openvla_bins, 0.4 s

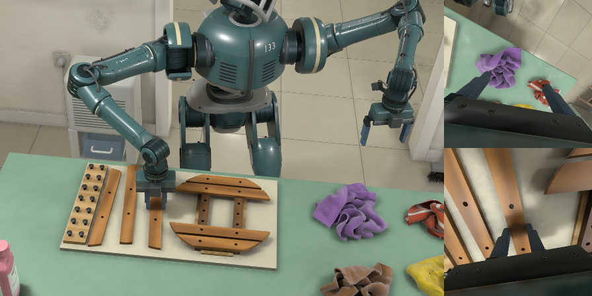R -194 166 1929, -6 75 66, 100 2 7, 34. L 466 -25 1903, -6 75 66, 98 -7 18, 110. Base. Camera 2218, 6 -75 -66

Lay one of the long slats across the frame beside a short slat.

132 104 107 127 137 136 49 128 128 128 128 128 128 255 128 128 128
